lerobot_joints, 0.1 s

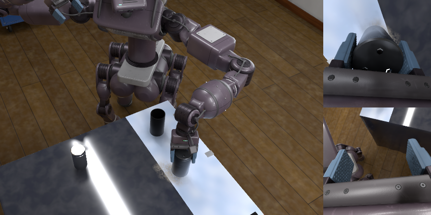R joints 61 95 44 144 -50 66 12, 469 -180 390, 26 77 -58, 94 -33 -1, 94. L joints 105 85 -52 91 74 -78 -133, 859 392 132, 36 8 -93, 22 -98 0, 66. Torso joints 28. Camera 1613 441 1171, -68 -13 -72, -24 97 5
{"right_j1.pos": 61.2, "right_j2.pos": 95.0, "right_j3.pos": 43.6, "right_j4.pos": 143.7, "right_j5.pos": -50.2, "right_j6.pos": 66.1, "right_j7.pos": 12.5, "right_grip.pos": 100, "left_j1.pos": 105.1, "left_j2.pos": 84.6, "left_j3.pos": -52.4, "left_j4.pos": 91.5, "left_j5.pos": 73.6, "left_j6.pos": -77.8, "left_j7.pos": -133.1, "left_grip.pos": 70, "t1.pos": 27.6}

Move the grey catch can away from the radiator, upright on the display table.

{"right_j1.pos": 61.1, "right_j2.pos": 94.9, "right_j3.pos": 43.7, "right_j4.pos": 143.7, "right_j5.pos": -50.3, "right_j6.pos": 66.2, "right_j7.pos": 12.5, "right_grip.pos": 100, "left_j1.pos": 107.5, "left_j2.pos": 80.8, "left_j3.pos": -52.5, "left_j4.pos": 91.4, "left_j5.pos": 71.8, "left_j6.pos": -80.6, "left_j7.pos": -131.3, "left_grip.pos": 60, "t1.pos": 27.7}
